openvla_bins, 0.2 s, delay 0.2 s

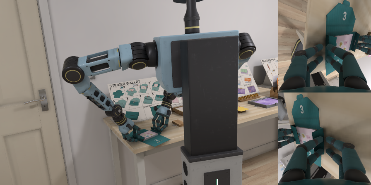R 114 215 1390, -34 93 -13, 70 35 62, 5, tips 19 -11 131, 19 11 131, -19 11 131, -19 -11 131. L -23 249 1283, 48 71 51, 61 -69 39, 8, tips 19 12 131, 19 -12 131, -19 -12 131, -19 13 132. Base. Camera 1350, -8 -97 -22

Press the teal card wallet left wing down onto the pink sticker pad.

128 127 129 128 127 129 13 128 128 128 128 128 128 128 128 128 128 128 128 125 125 127 128 131 128 14 128 128 128 128 128 128 128 128 128 128 128 128 128 128 128
